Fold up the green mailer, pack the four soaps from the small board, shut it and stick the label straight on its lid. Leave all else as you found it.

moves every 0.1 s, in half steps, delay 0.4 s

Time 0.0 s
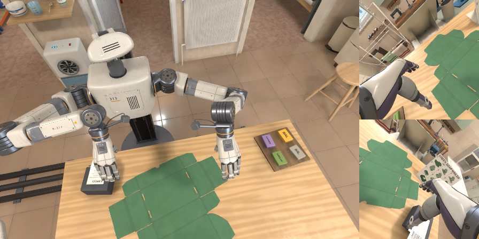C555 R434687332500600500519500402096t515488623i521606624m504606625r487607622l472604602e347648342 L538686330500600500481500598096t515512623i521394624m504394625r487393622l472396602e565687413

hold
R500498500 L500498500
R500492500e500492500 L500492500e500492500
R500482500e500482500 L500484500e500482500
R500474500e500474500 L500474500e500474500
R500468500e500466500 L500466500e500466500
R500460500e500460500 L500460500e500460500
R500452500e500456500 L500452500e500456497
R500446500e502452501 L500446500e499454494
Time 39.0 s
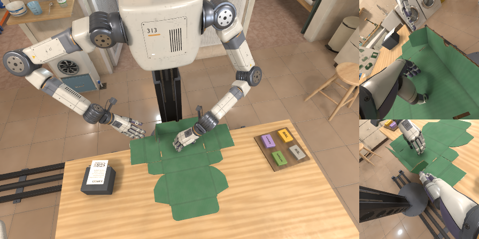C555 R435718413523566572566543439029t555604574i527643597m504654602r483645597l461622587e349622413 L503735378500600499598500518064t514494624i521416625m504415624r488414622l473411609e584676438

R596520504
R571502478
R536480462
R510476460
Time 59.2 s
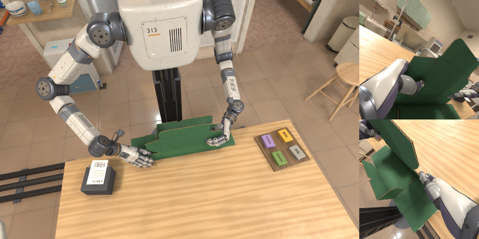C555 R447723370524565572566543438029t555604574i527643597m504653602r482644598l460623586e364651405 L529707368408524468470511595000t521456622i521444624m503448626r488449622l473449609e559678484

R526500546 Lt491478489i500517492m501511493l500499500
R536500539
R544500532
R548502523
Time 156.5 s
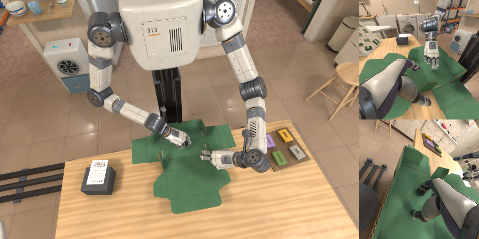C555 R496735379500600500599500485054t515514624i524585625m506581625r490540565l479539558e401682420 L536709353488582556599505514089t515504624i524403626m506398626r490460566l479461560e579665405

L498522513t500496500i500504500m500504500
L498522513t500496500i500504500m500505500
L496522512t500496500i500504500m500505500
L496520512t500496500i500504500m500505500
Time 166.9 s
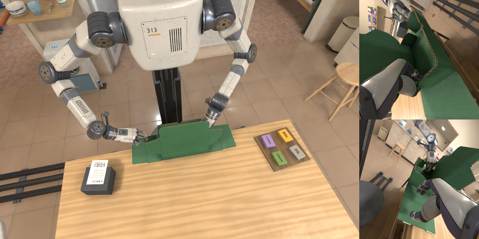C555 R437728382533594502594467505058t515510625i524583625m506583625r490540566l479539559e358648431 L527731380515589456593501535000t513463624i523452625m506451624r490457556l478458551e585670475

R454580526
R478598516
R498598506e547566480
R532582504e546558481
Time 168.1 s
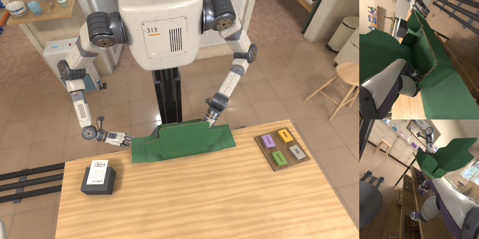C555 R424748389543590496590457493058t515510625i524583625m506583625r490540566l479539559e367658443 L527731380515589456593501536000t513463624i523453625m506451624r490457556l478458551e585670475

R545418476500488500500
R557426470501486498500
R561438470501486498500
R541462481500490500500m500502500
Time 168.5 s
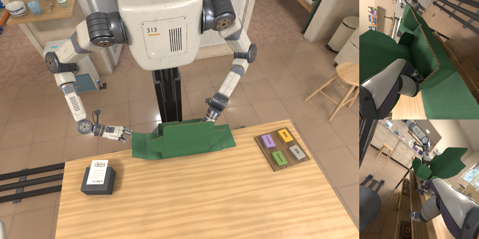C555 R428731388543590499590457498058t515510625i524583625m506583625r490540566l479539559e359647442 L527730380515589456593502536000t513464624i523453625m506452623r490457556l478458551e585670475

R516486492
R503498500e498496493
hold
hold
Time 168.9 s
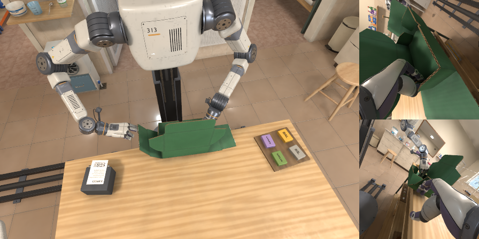C555 R439718384543590503590457506058t515510625i524584625m506583625r490540566l479539559e356644434 L527731380515589456593501536000t513464624i523452625m505452623r490457556l478458551e585670475

hold
hold
R531478491502496501500
R562458483500490503500
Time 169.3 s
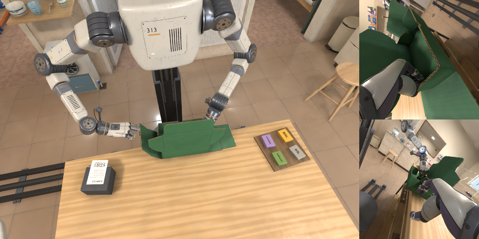C555 R439718384543590503590457506058t515510625i524584625m506584625r490540566l479539559e356644433 L527731380515589456593501535000t513464624i523452625m505452623r490457556l478458551e585670475

R577458479499488504500
R576474481499490504500
R569490484500492503500
R559500486500494503500
R550508489500496503500
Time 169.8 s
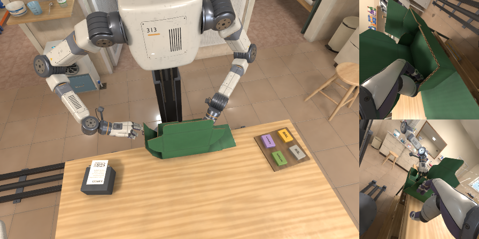C555 R447713382541591505590458510058t515510625i524584625m506584625r490540566l479539559e357646427 L527731380515589456593501535000t513464624i523452625m505452623r490457556l478458551e585670475

R539514491499498504500
R528520493499500504500
R522524494499500504500
R518526496499502504500
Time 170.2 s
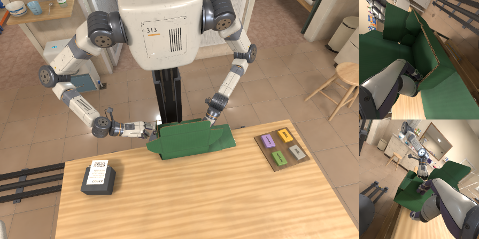C555 R460711379539592507591461515058t515510625i524584625m507583625r490540566l479539559e363654420 L527731380515589456594501535000t513464624i523453625m505452624r490457556l478458551e585670475

R514526498498502506500
R510524500498500506500
R510522500499500504500
R526516504501500498500i500500501
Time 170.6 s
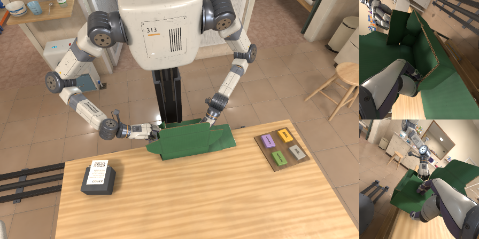C555 R465715378537593507591463516058t515510625i524582625m506584625r490540566l479539559e367659418 L527731380515589456594501535000t513464624i523453625m505452624r490457556l478458551e585670475

R540510510501500491500
R533508509501500491500m499502502
R516508505
R504508501m500502502
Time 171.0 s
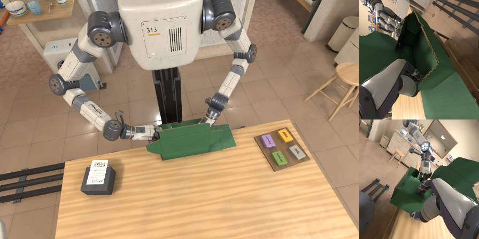C555 R467718379535593506592464516059t515510625i524583625m506584624r490540566l479539559e369661418 L527731380515589456594501535000t513464624i523453625m505452624r490457556l478458551e585670475

R500506500i500499499
Lt507465483m499514491
hold
hold
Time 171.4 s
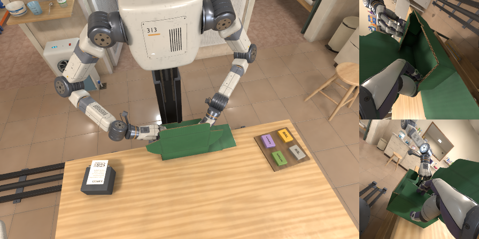C555 R473718380540591507590459515058t515510625i524584626m506583625r490540566l479539559e372664419 L527731380515589456594501535000t513464624i523453625m505452624r490457556l478458551e585670475

R488504496500500503500m501501500
R476504492501498506500
R467504491500498507500
R466504492
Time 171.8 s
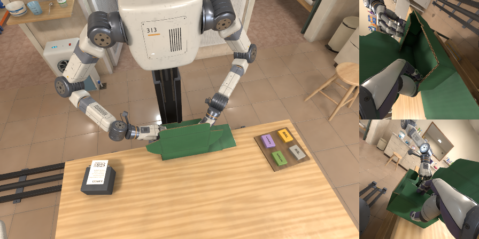C555 R473719380540591507590460515058t515510625i524583625m506584626r490540566l479539559e372664419 L527731380515589456593501535000t513464624i523453625m506452623r490457556l478458551e585670475

R468504494499500504500m500496499
R466506492m499495499
R468504494m499494499
R471506496m499494500 L503518502
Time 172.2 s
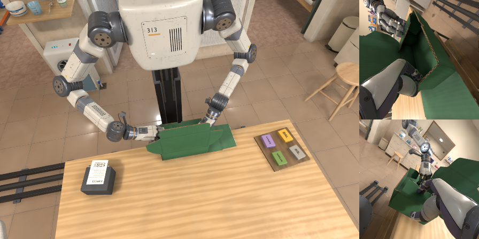C555 R469719379537592507591462516060t515510625i524583625m507588626r490540566l479539559e369661419 L527731380515589456593501535000t513464624i523453625m507452623r490457556l478458551e585670475

R474506496 L501510498509500501500
R476508495 L502504494513500502500t508465483i495516492m498515491
R481506496m500501500 L501496491519500501500e499510474
R487506498m500502500 L501492491520500503500e500510470
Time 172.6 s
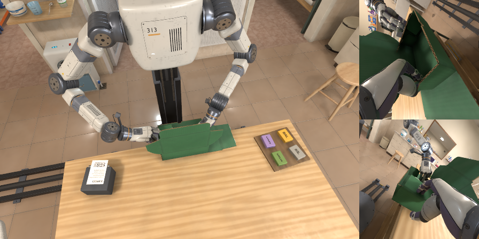C555 R462719378537593506591463516059t515510625i524583625m506585625r490540566l479539559e366658420 L527731380515589456593501535000t513464624i523453625m507452623r490457556l478458551e585670475

R493506500 L500496493518498503500e503508472
Ri500499501 L501500496513498502500
R500506500m500501500
R504506501
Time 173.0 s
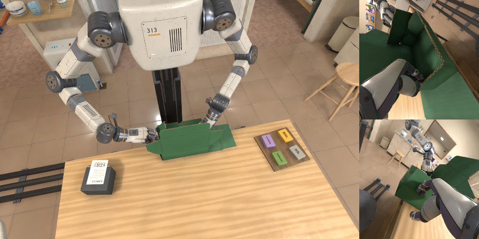C555 R458719377536593507591463516058t515510625i524584625m506582625r490540566l479539559e365657420 L527729379514592464594499535000t514463624i524452625m506451624r490457556l478458551e585672470

R509508501i499497500
R510508503
R512508501i499495500
R513508502
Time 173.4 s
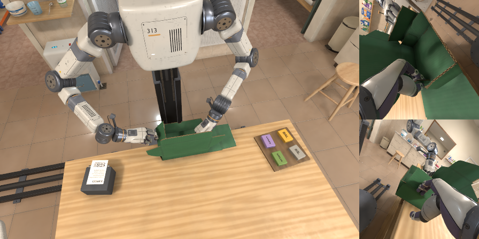C555 R458720377537593507591463516059t515510625i524586626m506583625r490540566l479539559e365657420 L527728378513594470593498536000t514463624i524452625m506451624r490457556l478458551e586672468

R514510501i500494500
R514512501
R509512501
R506512502
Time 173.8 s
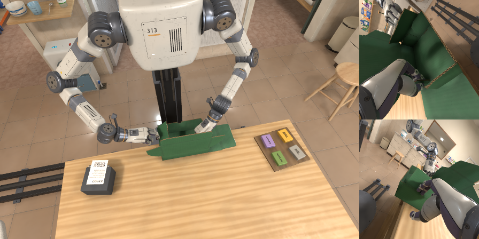C555 R460720377537593507591462516059t515510625i524586625m506583625r490540566l479539559e366658420 L527728378513594470593498536000t514463624i524452625m506451624r490457556l478458551e586672468

Ri499497501
hold
Ri499498501m501501501
Rm501501500
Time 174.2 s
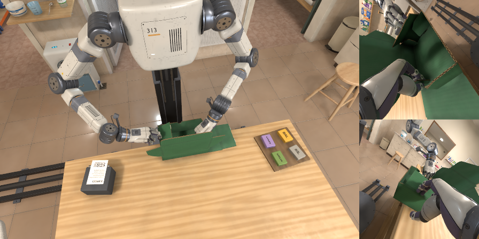C555 R462720378537592507591462516058t515510625i524583625m506583625r490540566l479539559e367659420 L527728378513594470593498536000t514463624i524452625m506451624r490457556l478458551e586672468

hold
Ri499499500
hold
hold
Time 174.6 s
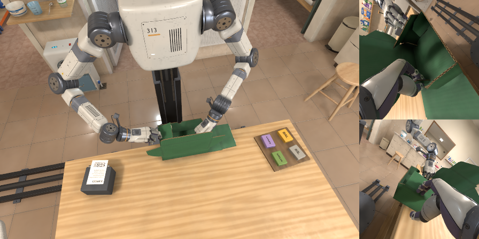C555 R462719378538592507591462516057t515510625i524582626m506583625r490540566l479539559e367659420 L527728378513594470593498536000t514463624i524452625m506451624r490457556l478458551e586672468

Ri500499500
Lt506466483i494518491m499516489
R500510500m499500501
R494504501499502504500
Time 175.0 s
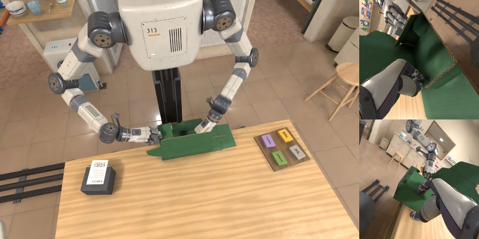C555 R462720378538592507591462516058t515510625i523583625m507583625r490540566l479539559e367660420 L527728378513594470593498536000t514463624i524452625m506451624r490457556l478458551e586672468

R490500500 L502506501500500500500
R490496500499502502500 L502510504496500499500
R494496501500502497500 L502512507491500499500
R497496500 L502516507490500497500
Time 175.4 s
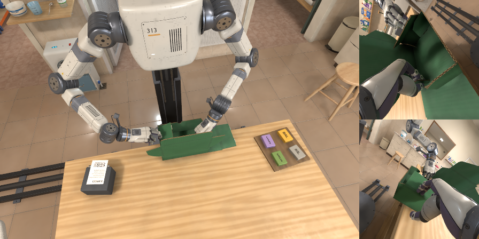C555 R462720378537593507591462516058t515510625i523583625m506583626r490540566l479539559e367659420 L527728378513594470593498536000t514463624i523452625m505451624r490457556l478458551e586672468

R500498500500500500500i500501500m501501499 L502516507490500497500
R507494500i501502500 L502518507490500497500
R514490498500500503500 L504516505490500497500
R518488499499500504500i501503500
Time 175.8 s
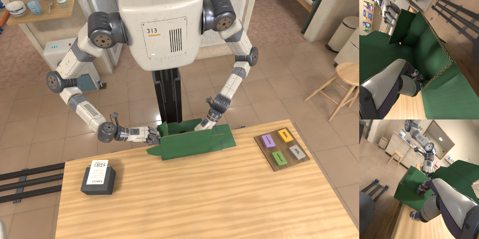C555 R461719378538592506591461515057t515510625i523581625m506583626r490540566l479539559e365658421 L527729379514592464593500536000t514463624i523452625m505451624r490457556l478458551e586671471

R517490497i500503500
R511494498i500504500 L503510500
hold
hold
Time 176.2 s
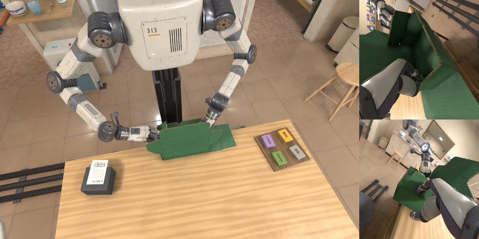C555 R462717378537593506592463515057t515510625i524581625m507584625r490540566l479539559e366658420 L527731380516589457593501535000t514463624i523452625m505451624r490457556l478458551e585671475

hold
R503502500i500503500
R512506501500500503500
R519512501
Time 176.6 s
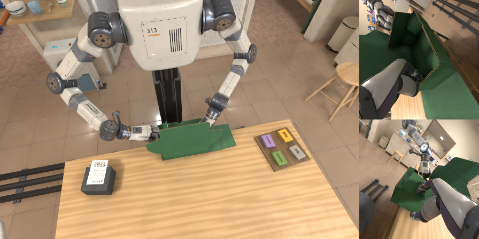C555 R464716378536593506592463515058t515510625i524583625m507584625r490540566l479539559e366658419 L527731380516589457593501535000t514463624i523452625m505451624r490457556l478458551e585671475

R519514501499500504500i500503500
R512516501499500504500
hold
Ri500499500
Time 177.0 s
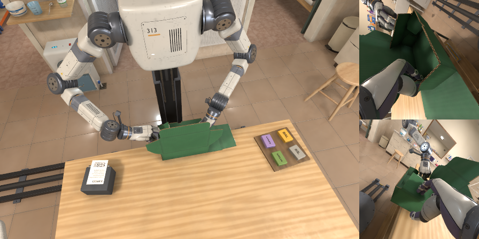C555 R465717378535593506592464515058t515510625i524583625m507584625r490540566l479539559e367660419 L527731380516589457593501535000t514463624i523452625m505451624r490457556l478458551e585671475

Ri500498500m500501502e499496494
Rm499502502
hold
hold
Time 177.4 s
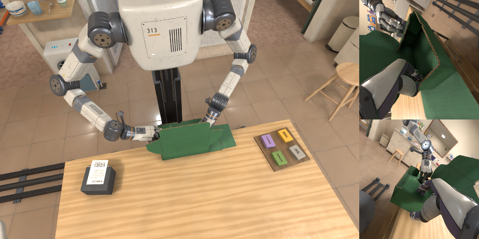C555 R467718378534594506593465515059t515510625i524586625m507582624r490540566l479539559e368661418 L527731380516589457593501535000t514463624i523452625m505451624r490457556l478458551e585671475

hold
R518506503501500496500m500503502
R535508506503500490500
R545508510502500487500m500504502
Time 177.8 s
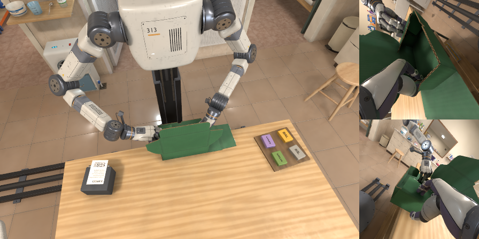C555 R467718378534594506592465515058t515510625i524584625m506582625r490540566l479539559e368660418 L527731380516589457593501535000t514463624i523452625m505451624r490457556l478458551e585670475

R543506509502500487500m500503501
R528504506501500491500
Rm500501500
hold
Rm500499499
